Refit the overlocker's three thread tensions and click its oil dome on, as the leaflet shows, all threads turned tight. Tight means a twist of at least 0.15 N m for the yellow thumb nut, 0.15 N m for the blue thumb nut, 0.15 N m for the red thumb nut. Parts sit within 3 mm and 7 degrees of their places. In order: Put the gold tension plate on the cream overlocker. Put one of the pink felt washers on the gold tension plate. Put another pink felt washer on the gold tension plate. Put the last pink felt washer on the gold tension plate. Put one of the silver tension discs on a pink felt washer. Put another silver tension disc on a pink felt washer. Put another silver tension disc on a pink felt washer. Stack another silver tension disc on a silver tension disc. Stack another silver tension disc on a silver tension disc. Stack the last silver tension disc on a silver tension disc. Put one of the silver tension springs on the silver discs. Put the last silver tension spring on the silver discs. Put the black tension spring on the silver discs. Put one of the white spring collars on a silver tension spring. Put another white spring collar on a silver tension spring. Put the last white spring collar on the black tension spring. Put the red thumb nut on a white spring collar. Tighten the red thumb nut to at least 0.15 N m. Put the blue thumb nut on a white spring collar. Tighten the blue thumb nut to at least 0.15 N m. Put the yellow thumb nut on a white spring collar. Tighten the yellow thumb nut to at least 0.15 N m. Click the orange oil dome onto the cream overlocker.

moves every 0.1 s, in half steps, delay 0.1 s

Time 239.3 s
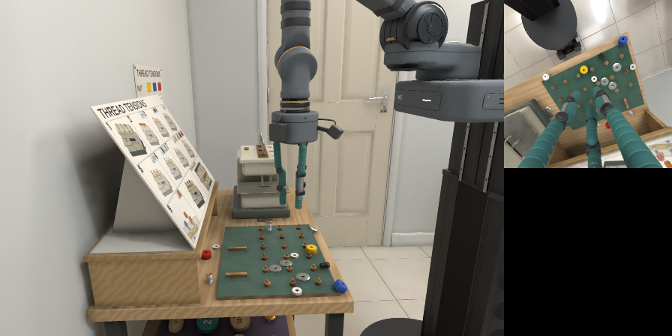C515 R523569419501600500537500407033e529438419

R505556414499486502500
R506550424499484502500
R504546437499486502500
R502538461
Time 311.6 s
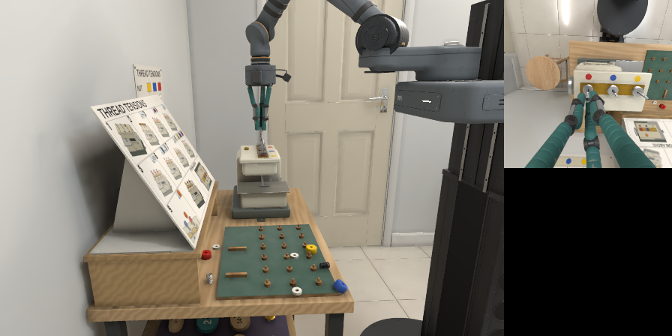C515 R506538524500600500569500427011e542425498

R500508500500532500500
R502522501500520500500
R500536500500508500500
R500536500
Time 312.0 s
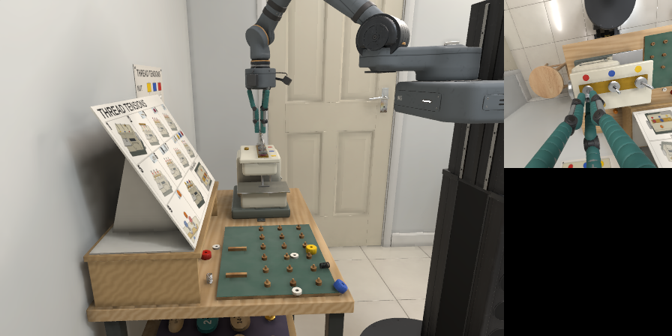C515 R506543524500600500556500417011e540428499

R500528500
R500516500
hold
hold
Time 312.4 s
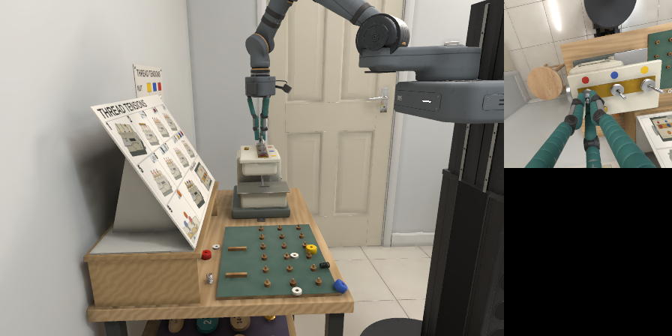C515 R506547524500600500556500417011e539430500

hold
R500500500500500500510
hold
hold
hold
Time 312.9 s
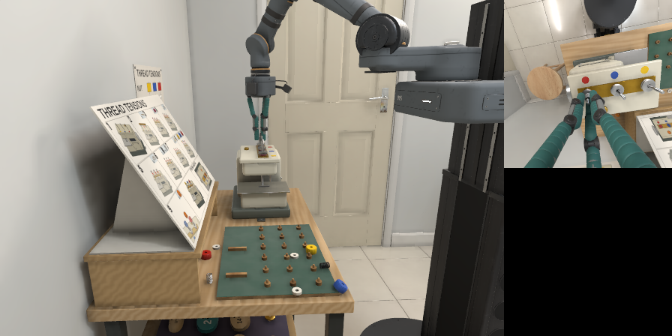C515 R506547524500600500556500417020e539430499

hold
hold
R500478500
R499440497
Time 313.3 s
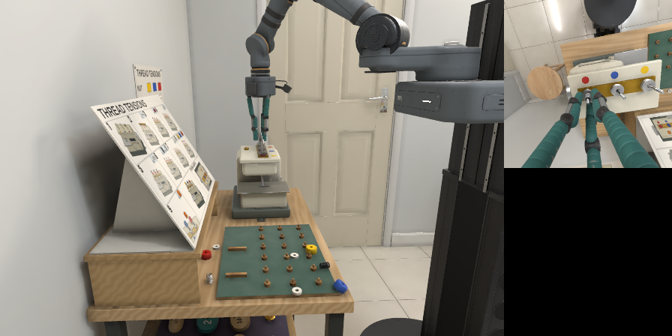C515 R506545524500600500556500417022e539429499

R498434474498506503504
R498460436493514510500
R496488403491520513500
R494500392492520512500
